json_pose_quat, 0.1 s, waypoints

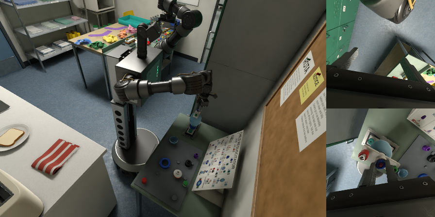R 497 41 983, 0 0 -100, 57 -82 0, 24. L 75 380 1361, -6 14 -99, -99 -12 4, 110. Base. Camera 484 -893 1807, -19 69 -69, 93 35 9
{"right": {"position": [0.497, 0.041, 0.983], "rotation": [0.001, 0.954, 0.301, -0.003], "gripper": 0.024}, "left": {"position": [0.075, 0.380, 1.361], "rotation": [0.035, -0.744, 0.664, 0.070], "gripper": 0.110}, "base": [0.000, 0.000, 0.000]}

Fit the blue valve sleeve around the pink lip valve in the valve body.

{"right": {"position": [0.497, 0.041, 0.982], "gripper": 0.034}, "left": {"rotation": [0.034, -0.739, 0.669, 0.073]}, "base": [0.000, 0.000, 0.001]}
